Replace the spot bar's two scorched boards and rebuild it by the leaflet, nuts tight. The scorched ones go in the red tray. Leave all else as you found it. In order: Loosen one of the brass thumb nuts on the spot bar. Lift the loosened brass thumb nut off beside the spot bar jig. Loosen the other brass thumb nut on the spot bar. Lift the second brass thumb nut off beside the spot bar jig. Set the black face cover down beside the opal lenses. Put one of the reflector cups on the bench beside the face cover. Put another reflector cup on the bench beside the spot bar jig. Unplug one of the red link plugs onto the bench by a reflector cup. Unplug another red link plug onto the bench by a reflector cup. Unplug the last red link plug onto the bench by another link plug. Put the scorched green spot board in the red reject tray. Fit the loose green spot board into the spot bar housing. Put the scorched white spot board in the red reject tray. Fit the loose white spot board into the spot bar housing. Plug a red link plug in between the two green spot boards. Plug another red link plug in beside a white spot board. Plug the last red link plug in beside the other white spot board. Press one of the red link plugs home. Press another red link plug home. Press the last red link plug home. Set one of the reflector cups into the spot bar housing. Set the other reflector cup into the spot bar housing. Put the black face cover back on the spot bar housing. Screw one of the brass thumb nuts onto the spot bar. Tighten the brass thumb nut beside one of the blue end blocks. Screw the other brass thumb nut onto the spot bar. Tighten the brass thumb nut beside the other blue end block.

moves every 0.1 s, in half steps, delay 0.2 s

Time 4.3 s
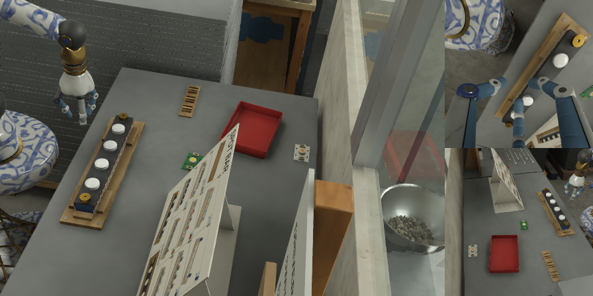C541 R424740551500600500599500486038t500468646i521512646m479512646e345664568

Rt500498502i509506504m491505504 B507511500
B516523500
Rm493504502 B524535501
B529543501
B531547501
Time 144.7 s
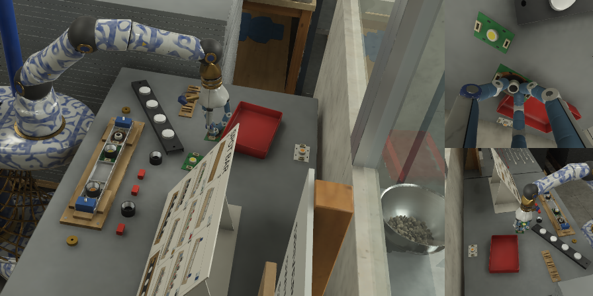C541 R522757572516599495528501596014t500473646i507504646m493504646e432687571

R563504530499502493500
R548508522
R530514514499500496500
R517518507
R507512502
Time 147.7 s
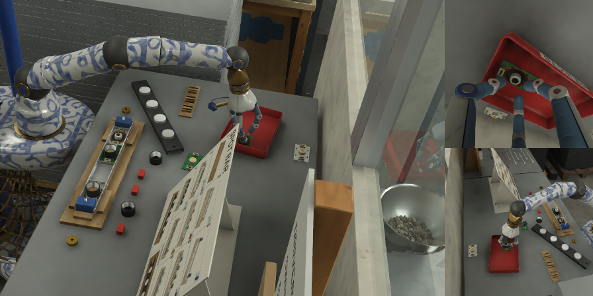C541 R543766581522597494526500596034t500467647i518510646m482510646e449703579

R433486452502502511500t500505500e456464461
R419492443503500513500
R414498440505500515500
R412502438506500516500
R419506443505502515500
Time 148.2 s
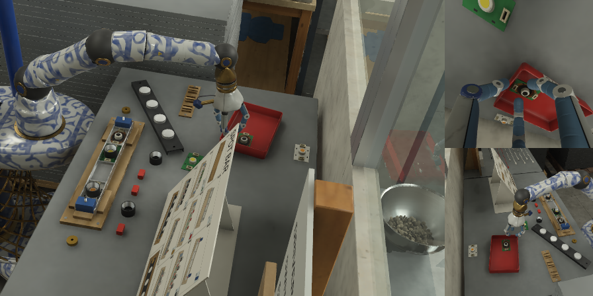C541 R529761571514599496527500596035t500474647i522512646m478512646e438694570

R427508449503502513500
R442512460502500511500
R458516470502500509500
R477522483501500507500
R491526492
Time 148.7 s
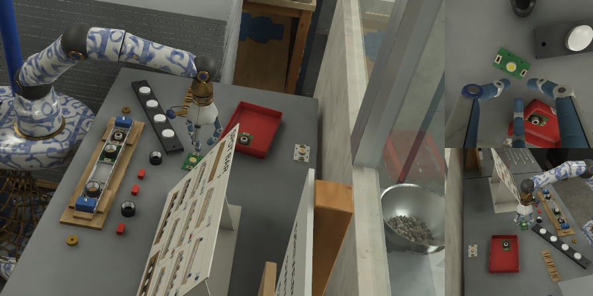C541 R508762557503600499528500596034t500474647i522512646m478512646e426687563

R499518498
hold
R498502501
hold
hold
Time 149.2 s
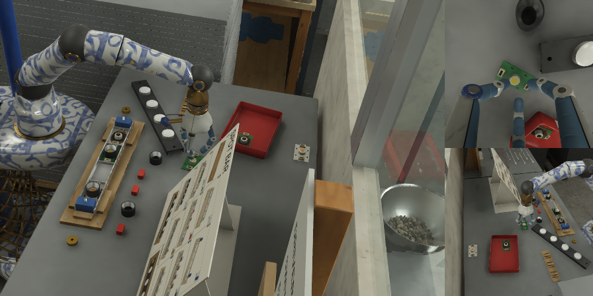C541 R505767554500600500528500596034t500474647i522512646m478512646e425688561

R500498500t500495500i498499500m502499500
hold
hold
Rt500499500i498499500m502499500
Ri498499500m502499500
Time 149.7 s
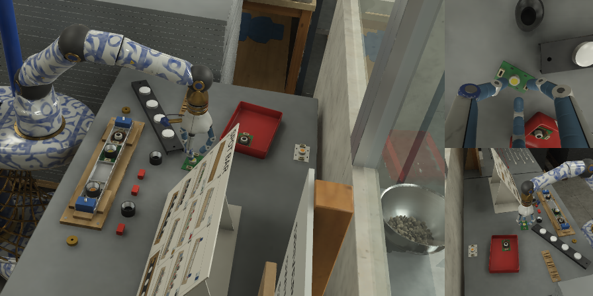C541 R505767554500600500528500596035t500470647i520511646m480511646e425688561

Ri498499500m502499500
Ri498499500m502499500
Ri498499500m502499500
Ri498499500m502499500
Ri498499500m502499500
Ri498499500m502499500
Ri498499500m502499500
Ri498499500m502499500
R502504499i498499500m502499500
R503506500i498499500m502499500
R503508500i498499500m502499500
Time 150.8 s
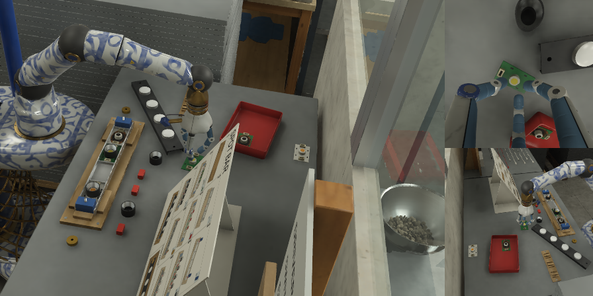C541 R505767554500600500528500596027t500470647i515508646m485508646e425688561

R500510500i498499500m502499500
R500510500
R500510500
R500510500
R500508500
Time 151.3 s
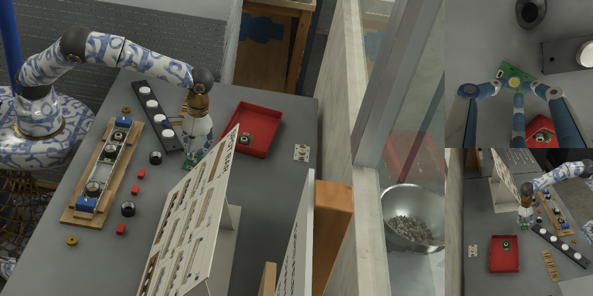C541 R505769554500600500528500596023t500470647i512507646m488507646e426689561

R500508500
R500510500
R500510500
R499510498
R499510498
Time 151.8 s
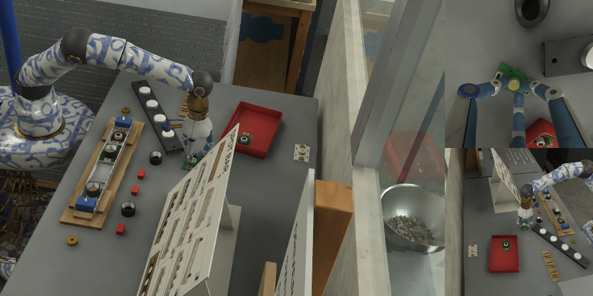C541 R505772554500600500528500596023t500470647i512507646m488507646e427689560

R500508500
R500500500
Ri499500501m501500501
Rt500501500
R500500500
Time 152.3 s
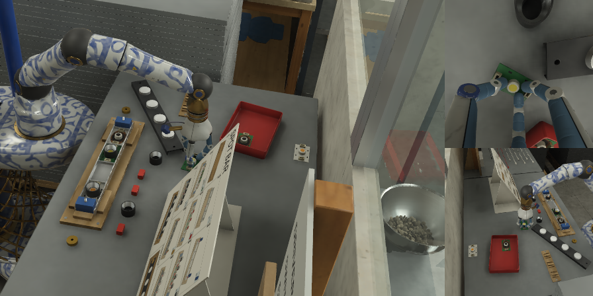C541 R505774554500600500528500596022t500470646i512507646m488507646e427690560

hold
Rt500501500
Ri499499500m502499500
Ri495497500m505497500
hold
Ri495497500m505497500
Rt500502500i498499499m502499499
Rt500506498i494497496m506497496
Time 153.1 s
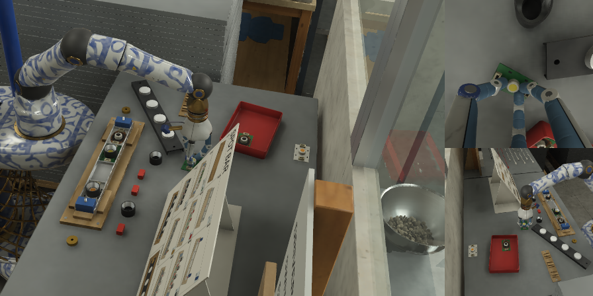C541 R505774554500600500528500596016t500470647i508504647m493504647e427690560

Rt500510497i490495493m509495493
Rt500509497
hold
Ri492494495
hold
hold
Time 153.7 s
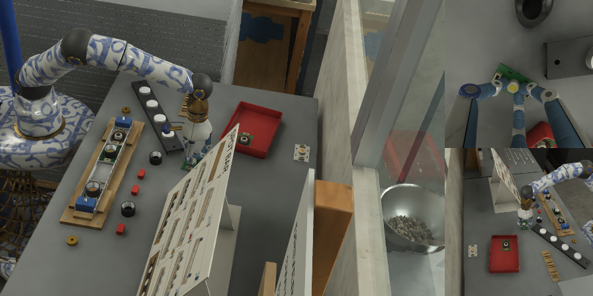C541 R505774554500600500528500596013t500472646i506504646m493504646e427690560

R500498500
R500494500
R500484500
R500470500
R496460498
R489454496
R474458491
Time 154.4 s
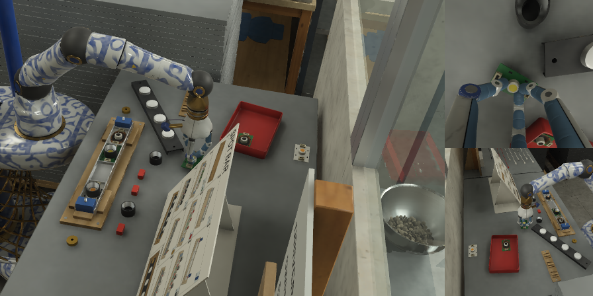C541 R505770554500600500528500596013t500472646i506504646m494504646e426689561

R457464487500496500500
R436474478
R417482471501496502500
R407488469501494502500
R402490466501494502500
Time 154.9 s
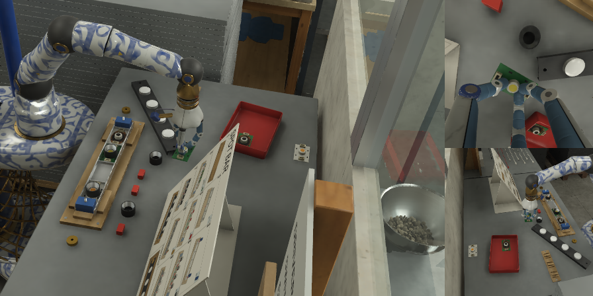C541 R496760551500600499526500597013t500472646i506504646m494504646e417681562

R400492467501494502500
R400494467498494501500
R402496466498494501500i493493495m508495495
R401496464500494503500
R407496469501494502500
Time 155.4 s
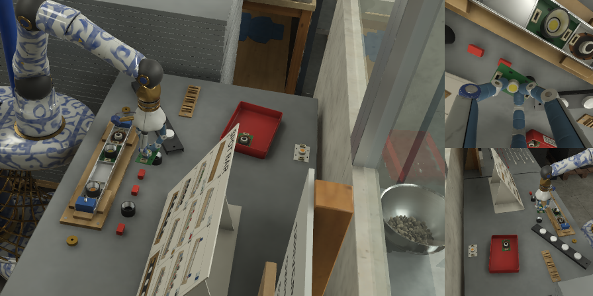C541 R470758542501600500521500598013t500472646i506504646m494504646e397671569

R416498472501494502500
R432502476500496503500
R446508480
R467516489498498501500
R483522493
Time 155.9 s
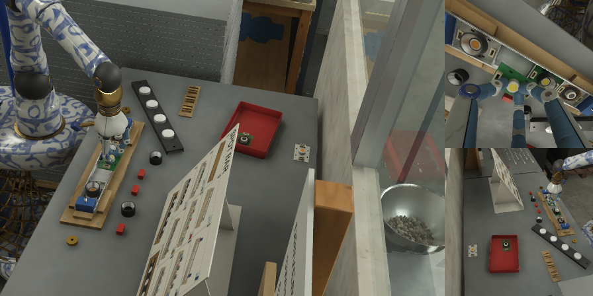C541 R447758534501600500516500599013t500472646i506504646m494503646e387666581

R495518497m509495495
R499508498
hold
hold
hold
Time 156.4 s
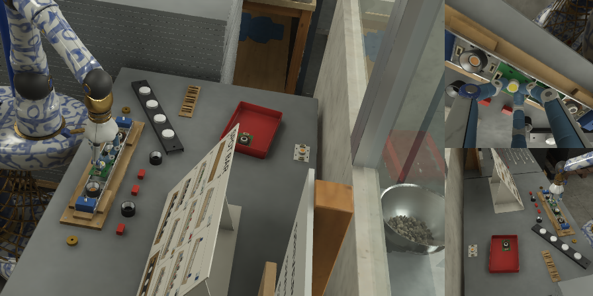C541 R442762532500600500515500599013t500472646i507504646m494503646e386665582

R500502500501496502500
R501506502501490502500e495502488
R501508502500490500500
R500508500
R500508500
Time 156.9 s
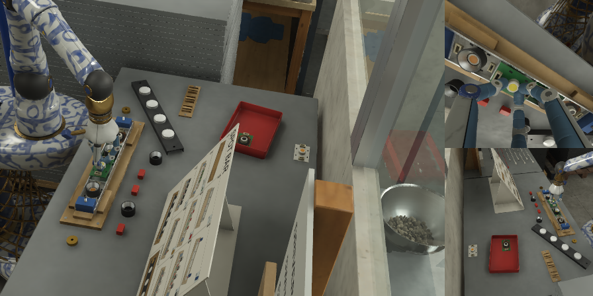C541 R442763532500600500511500599013t500471646i507504646m494503646e386666580

R500510500
R500510500
R500508500i494493496m508494495
R500508500
R500508500
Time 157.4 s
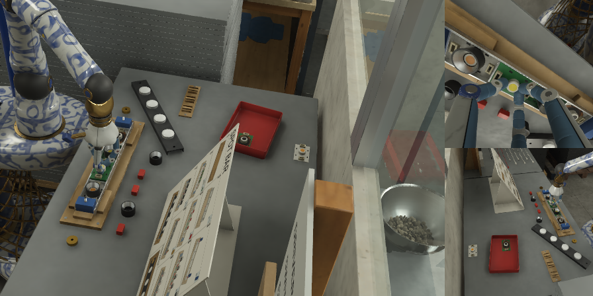C541 R442765532500600500510500600013t500471646i507504646m494503646e386666579

R500510500
R500510500
R500508500
R500508500
R500506500
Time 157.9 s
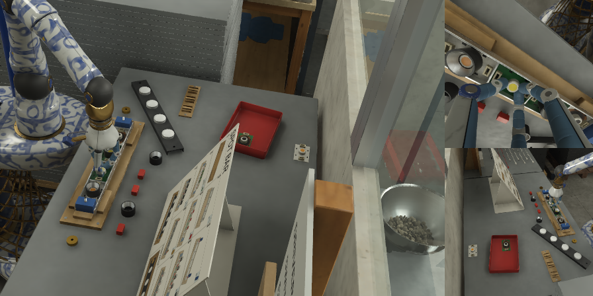C541 R442768532500600500510500600013t500471647i507503646m495503646e386667577

R500500500
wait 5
Rt500498500i502501500m498501500
Rt500497500
Rt500497500i502501500m498501500
Ri503501500m498501500
Rt500500499m498501500
